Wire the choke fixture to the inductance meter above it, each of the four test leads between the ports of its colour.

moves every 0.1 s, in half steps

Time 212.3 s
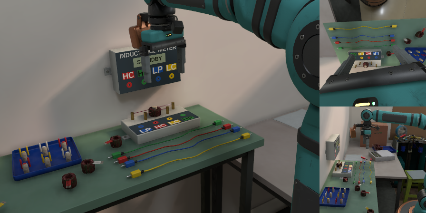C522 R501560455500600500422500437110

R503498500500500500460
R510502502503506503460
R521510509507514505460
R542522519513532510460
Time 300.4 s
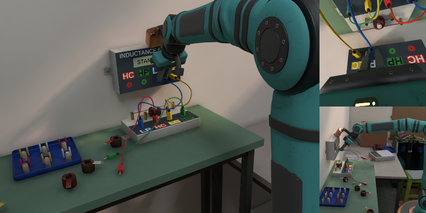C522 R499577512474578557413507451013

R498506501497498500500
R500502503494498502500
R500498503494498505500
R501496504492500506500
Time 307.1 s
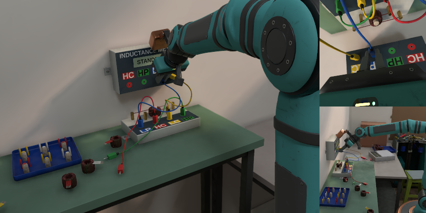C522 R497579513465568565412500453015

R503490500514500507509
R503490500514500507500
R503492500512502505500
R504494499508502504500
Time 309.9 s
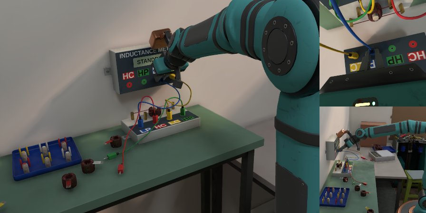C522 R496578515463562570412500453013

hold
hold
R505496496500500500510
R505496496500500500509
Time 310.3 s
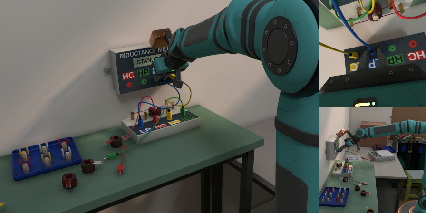C522 R496578515463562570412500453023

R505498496
hold
R508496494
R513484481
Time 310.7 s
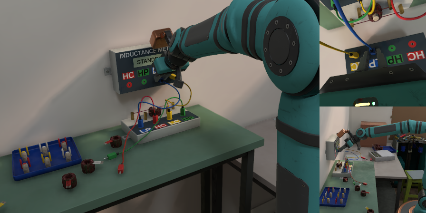C522 R497578514463562569412500453022

R521468459
R528454437500498500500
R527452404495494497500
R518462372489486493500
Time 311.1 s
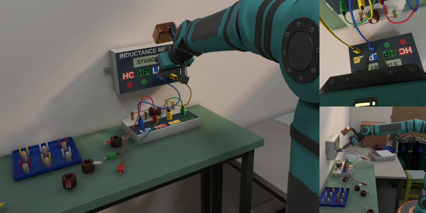C522 R500571503463563568412500452022

R503478346484478490500
R495492329480472488500
R486502321478466487500
R479512319480460486500
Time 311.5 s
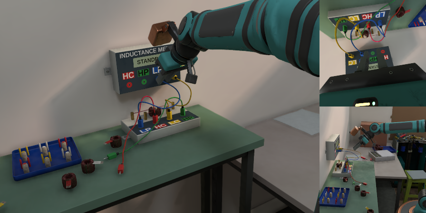C522 R499570477458571556421500439022

R466526322484448487509
R450542333489432491500
R433562350496416498500
R417580371501400507500
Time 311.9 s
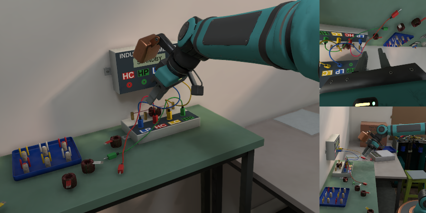C522 R490577451445576534448501415031

R407592393503392516500
R401600411502386521500
R404598424499386524500
R413596434497384524500
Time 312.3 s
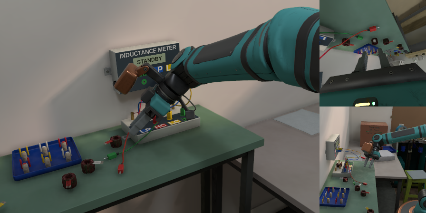C522 R475593437429570496506500400031

R430584451495384519500
R452574475493384514500
R471562493494386508500
R485554504495388504500
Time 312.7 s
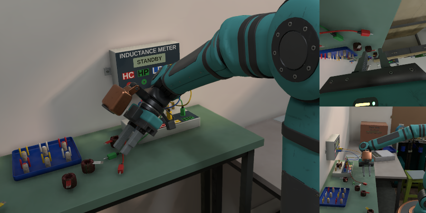C522 R467604432441565453563500422031

R492544509497402503500
R498534510498424501500
R498522507497450500500
hold
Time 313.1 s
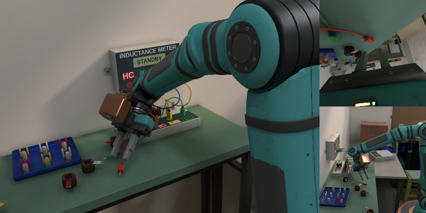C522 R466610434464565433588500453031

R501504502
hold
R503500500500498500500
R503498500
hold
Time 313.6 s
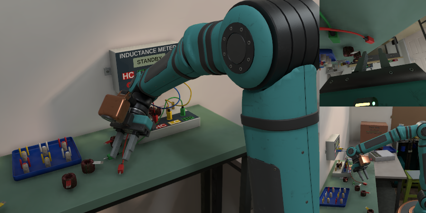C522 R466610434466564431590500456031

R503504500
R503514500
R503528500
R503536500
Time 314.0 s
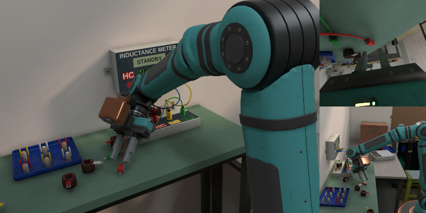C522 R466613434467565431590500456031

R503538500
R503534500
R503526500
hold
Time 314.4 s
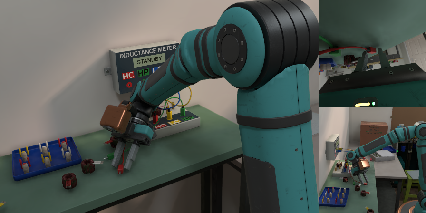C522 R466618434467564431590500456031

hold
hold
hold
hold
R503500500503500500469
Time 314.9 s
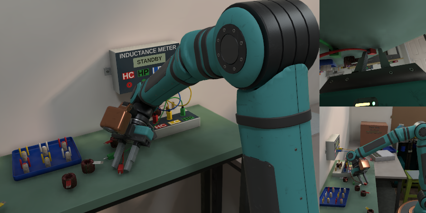C522 R466619434467565431590500456029

hold
R502500499
hold
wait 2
R503482500500504500500
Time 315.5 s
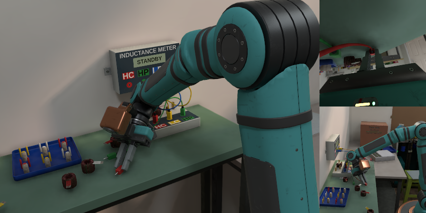C522 R466619434467565432590500456013

R501464502500510500500
R503448503500528500500
R504444505501548502500
R505450503501574502500
